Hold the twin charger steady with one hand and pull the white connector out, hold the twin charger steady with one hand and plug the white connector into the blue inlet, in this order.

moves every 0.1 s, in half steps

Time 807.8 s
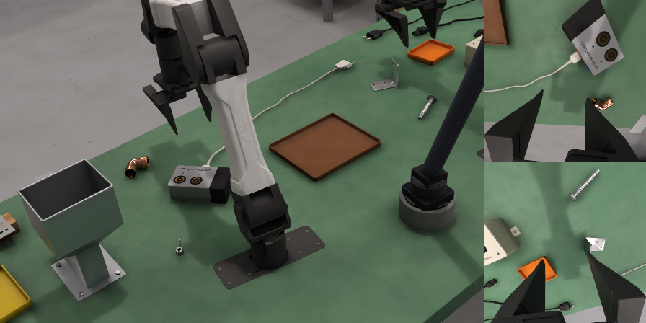C537 R588684599501600497410499456075 L456686533502600497410501456075

hold
L497498488503488501500
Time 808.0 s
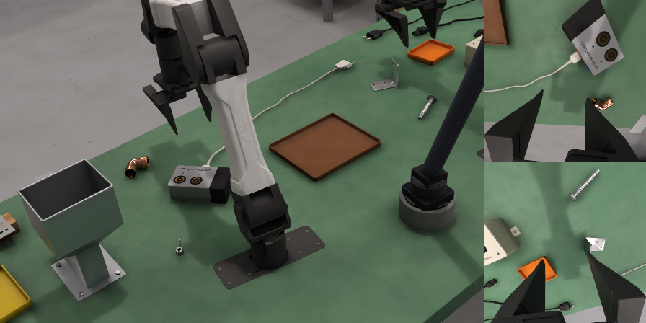C537 R588684599501600497410499456075 L456686533502600497410501456075

L494492471509468504500
L490488452513452506500
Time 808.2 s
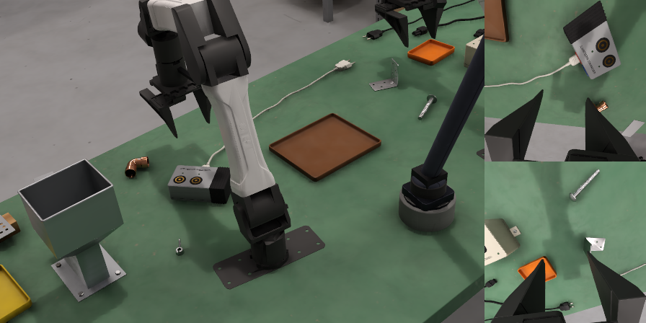C537 R588684599501600497410499456075 L455685529501600500416501445075

L488486440516444507500
L487490435516442504500
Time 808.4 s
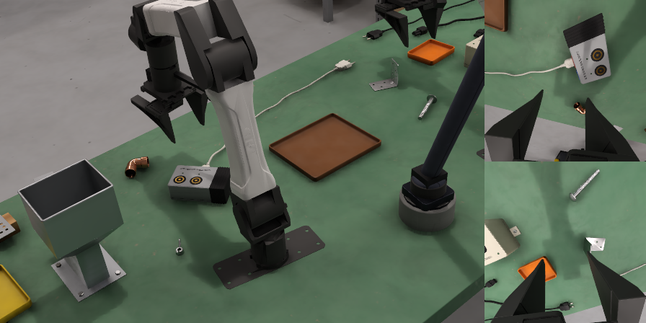C537 R588684599501600497410499456075 L454684525499600504425502434075

L489494430516442504500
L490504432516442504500
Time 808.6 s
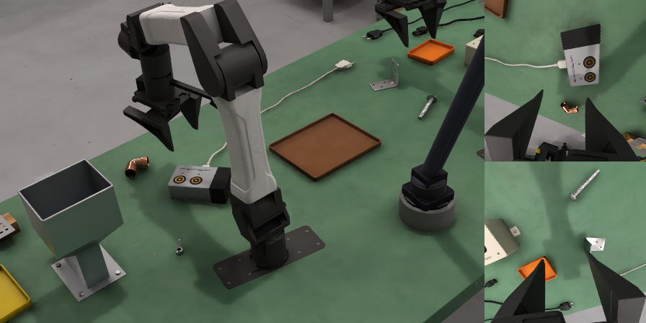C537 R588684599501600497410499456075 L452684517495599510443505418075

L492518435516442504500
L492528451516446504500
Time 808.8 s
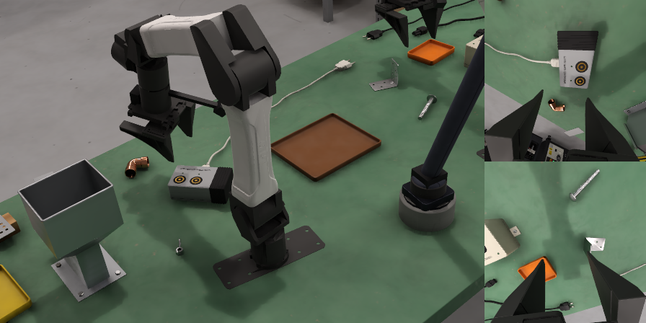C537 R588684599501600497410499456075 L451686512490599514459509409075

L493532469514450503500
L497524488511466503500
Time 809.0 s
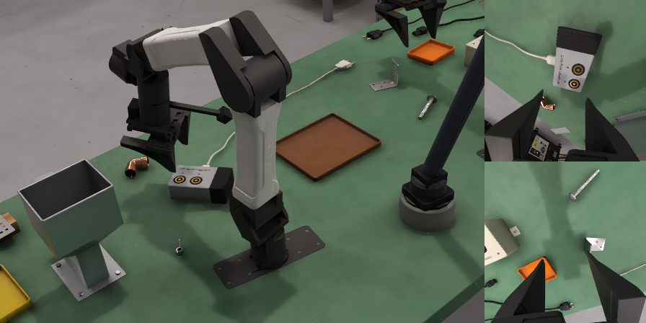C537 R588684599501600497410499456075 L450689509487598516474512404075

hold
L501504497503494501500
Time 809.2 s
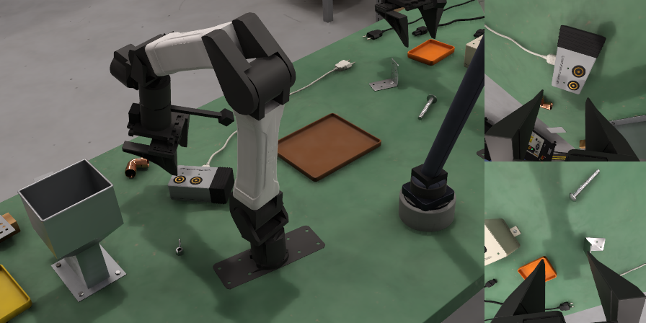C537 R588684599501600497410499456075 L450689509486597517477514404075

hold
hold
L502502499
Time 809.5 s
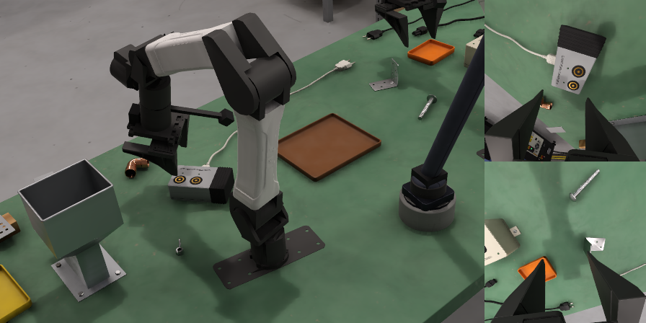C537 R588684599501600497410499456075 L450690509486597517477514404075

L505516501498502497500
L507530500497504495500
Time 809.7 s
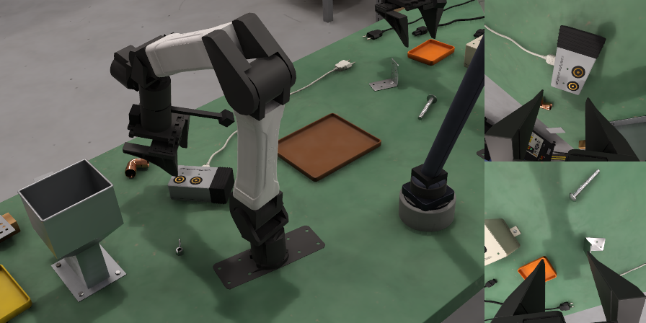C537 R588684599501600497410499456075 L451690509486598517477513404075

L507542500497506495500
L507544500498506497500
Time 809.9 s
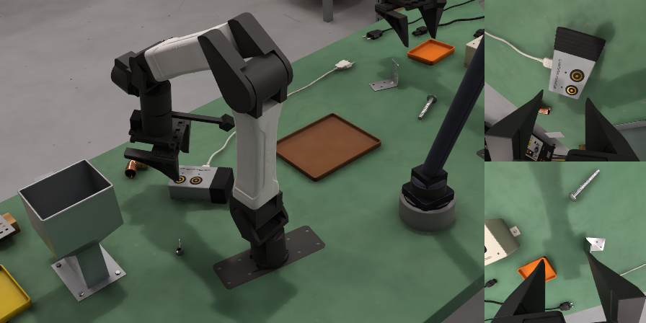C537 R588684599501600497410499456075 L451694509488598516476513404075

L505542501498504497500
L503534501498504497500
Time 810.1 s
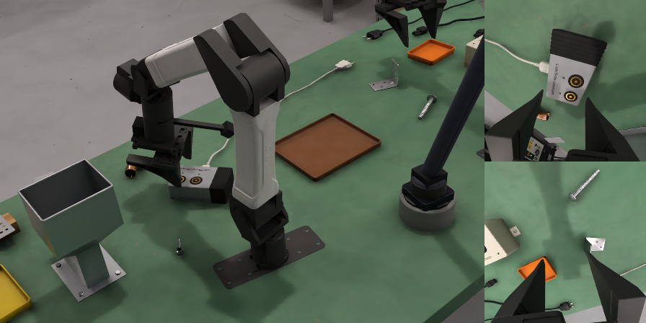C537 R588684599501600497410499456075 L452698509489598516474512404075

L500520507
L500510512500502500500
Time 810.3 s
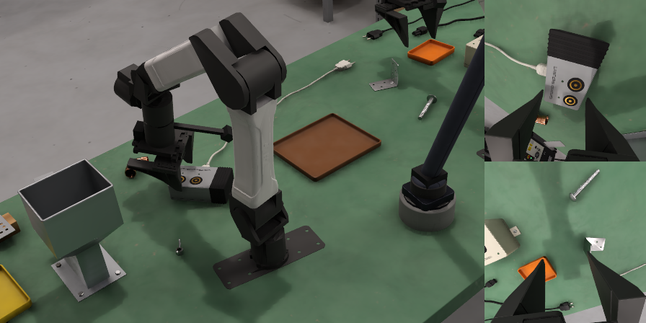C537 R588684599501600497410499456075 L452700509490598515474512404075

L502516508500500500500
L502524503497500499500
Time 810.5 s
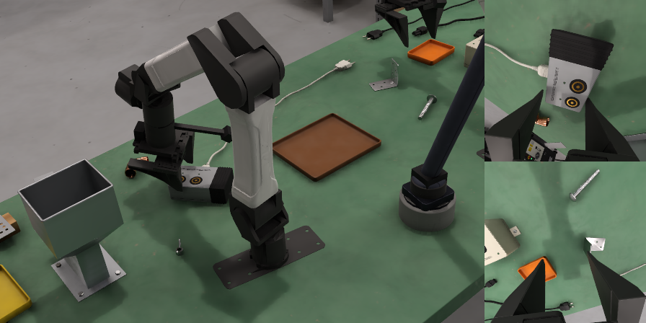C537 R588684599501600497410499456075 L452701510490598515474512404075

L502526499485500502500
L501520497475500505500
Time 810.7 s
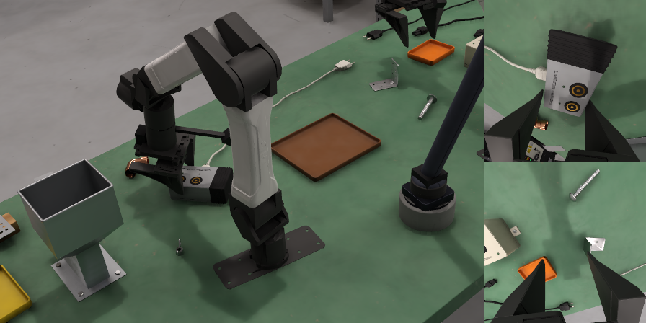C537 R588684599501600497410499456075 L452703510490599512474509404075

L498510501478500506500
L497502502487500505500
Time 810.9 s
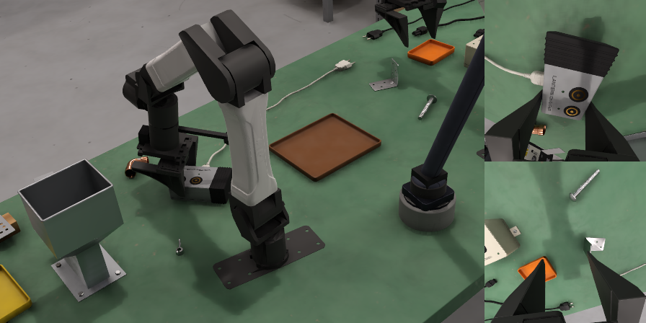C537 R588684599501600497410499456075 L452705510488599503473500404075

hold
L498500501
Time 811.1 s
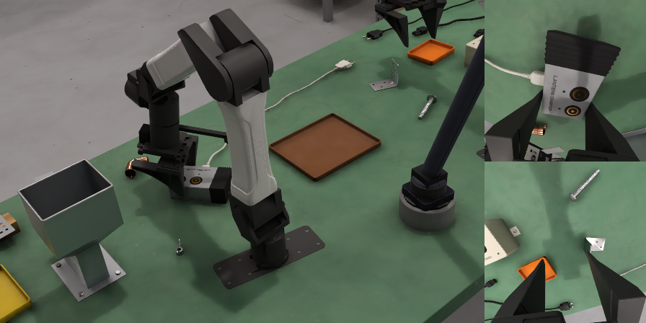C537 R588684599501600497410499456075 L452705510487599501473498404075

hold
L499500503500500500483
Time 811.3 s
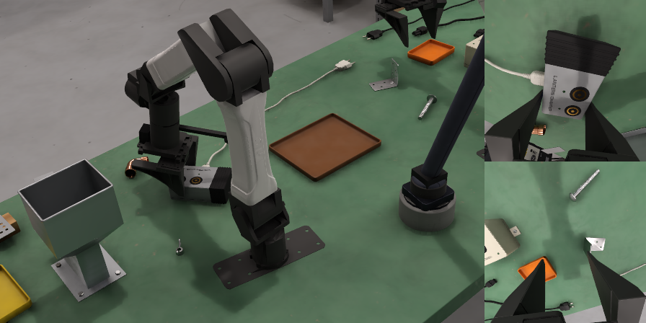C537 R588684599501600497410499456075 L452705510487599501473498404075

hold
hold
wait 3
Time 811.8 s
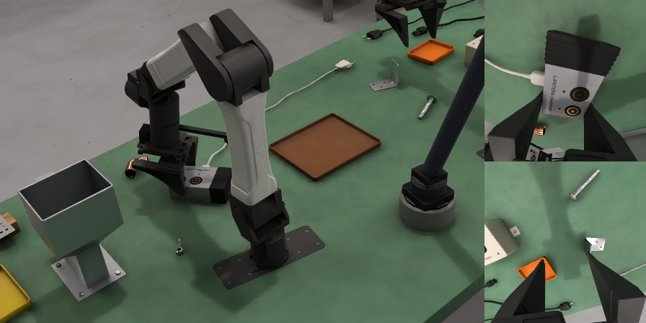C537 R588684599501600497410499456075 L452705510487599502473498404071

L507498512502520499500
L515496521502542499500
